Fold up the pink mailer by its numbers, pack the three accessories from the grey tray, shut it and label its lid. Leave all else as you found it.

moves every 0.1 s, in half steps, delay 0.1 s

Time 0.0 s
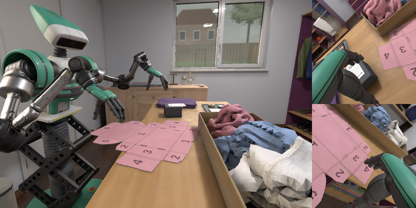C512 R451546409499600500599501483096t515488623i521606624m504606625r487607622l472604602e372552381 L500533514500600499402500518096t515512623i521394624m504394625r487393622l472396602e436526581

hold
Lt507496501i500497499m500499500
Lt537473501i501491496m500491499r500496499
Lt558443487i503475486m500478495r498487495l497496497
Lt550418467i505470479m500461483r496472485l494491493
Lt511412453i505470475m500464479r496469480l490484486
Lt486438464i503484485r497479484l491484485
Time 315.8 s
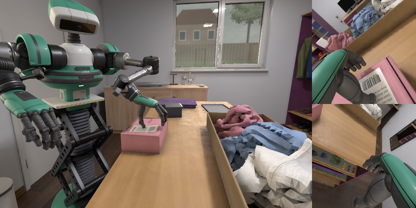C512 R422544356500600500595500469078t515500624i521593626m504594625r488594621l473594607e318485382 L495558420521598494404521519069t513498623i521414626m504415625r488414622l473412609e493496505

L506502501t502486501i500511500m500512500r500512500l500510500
L504490500500500500500t501485501i500512500m500512500r500512500l500510499
L498482499499500506500t501488500i500512500m500512500r500512500l500509499
L493486496503500517500t500490500i500510500m500505500r500506500l500510500
L491496495506500523500t500490500i500504500m500505500r500505500l500505500e503490504
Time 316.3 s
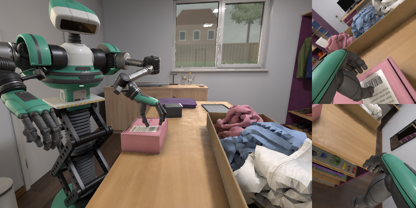C512 R422544356500600500595500469078t515500624i521593626m504594625r488594621l473594607e318485382 L495557420520598494404520519041t515484624i521427625m504428625r488428622l473424609e493496506

L494504495505500525500t500497500i500499500m500501500r500503500l500505500
L497508496505500521500t501493499i500505499m500505500
L498506499503502511500t500499500i500502500m500502500
Lt500497500m500501500
L499498502500500500500t500494499i500502500m500502500
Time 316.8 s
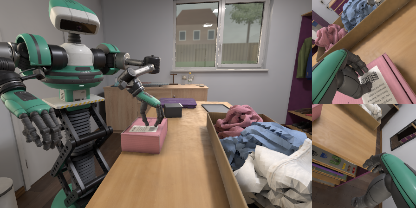C512 R422544356500600500595500469078t515500624i521593626m504594625r488594621l473594607e318485382 L493557419501600499402501520023t515473624i521435625m504436625r488435622l473433609e493495506

Lt500501500i500499500m500499500
Lt500499500i500501500m501500500
Lt500501501i500499500m500499500
hold
L500500500
L500502500
L500506500
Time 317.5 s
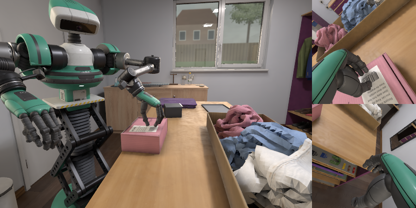C512 R422544356500600500595500469078t515500624i521593626m504594625r488594621l473594607e318485382 L493557419501600499402501520020t515470624i521436625m504436625r488435622l473433609e493495507

L500508500
L500510500
L500510500
L500510500
L500510500
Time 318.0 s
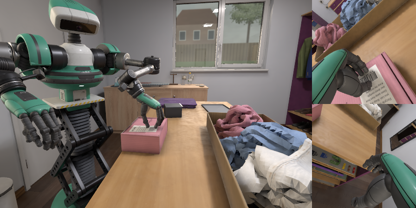C512 R422544356500600500595500469078t515500624i521593626m504594625r488594621l473594608e318485382 L493559419501600499402501520020t515470624i521436625m504436625r488435622l473433609e493496506

L499510502
L499510502m500499500
Li500500501
L500512500t499501500
hold
L499512502i501499501
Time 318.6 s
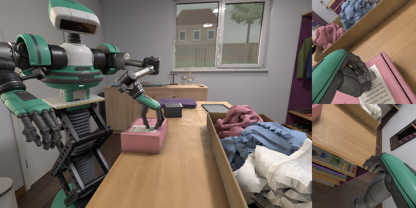C512 R422544356500600500595500469078t515500624i521593626m504594625r488594621l473594607e318485382 L493560419501600498402502520020t515471624i521437625m504436625r488435622l473433609e493497506

hold
Lt500505500i501493500m500496500r500496500l500496500
L497512501502500501500t500512500i501486500m500490500r500490500l500490500
L495510502t500519500i501480500m500486500r500487500l500485500
L495510502t500527499i501473499m500480500r500483500l500483500
L495510502t500531498i500470498m501481501r500483500l500487500
L494512504t500529497i499473497m501479500r500486500l500491499
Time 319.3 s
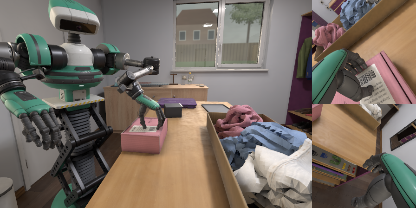C512 R422544356500600500595500469078t515500624i521593626m504594625r488594621l473594607e318485382 L492560419502600498402502520042t515481624i522424625m504425625r488424622l473421609e493497506

L496510503t500513499i499481497m500481500r500491499
L496510503502500501500t500496501i499503501m500481500l500495498
L496510503t500489502i500511503m500485500
L496510503t500490502i500512503m500488501
L496510503m500498502
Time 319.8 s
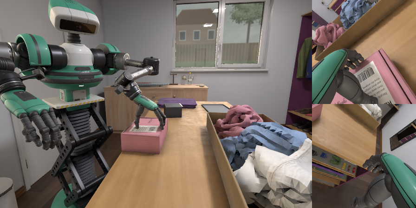C512 R422544356500600500595500469078t515500624i521593626m504594625r488594621l473594607e318485382 L490561420502600499402503520088t515505623i521401624m504404623r488407621l473408608e492497505

L496512503t500491502i500506501m500506502
L496512503t500486501i500508501m500510501
L494512504t501479501i500510501m500512501
L493514505t501477500i500510501m500512501
L494514504t500503499i500497499m500501500
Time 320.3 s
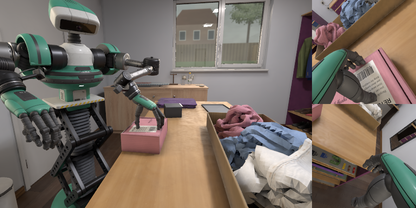C512 R422544356500600500595500469078t515500624i521593626m504594625r488594621l473594607e318485382 L489560420502600499402503520078t515499625i521409626m504404625r488407621l473407608e492497505

L494514504t500508499i500494499
L494512504t500512499i500493499
L492512503t500511499i500497500m499497501
L492512503t500506499m499498501
L491510504t500500499m499499502
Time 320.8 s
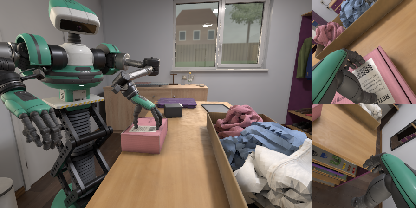C512 R422544356500600500595500469078t515500624i521593626m504594625r488594621l473594607e318485382 L487561420502600499402502520080t515501624i521406625m504407624r488407621l473407608e492498505

Lt500497500i500501500
L496512503501500503500t500497501
Li500501500m500504501
L498512504
Lt500499500m500505500
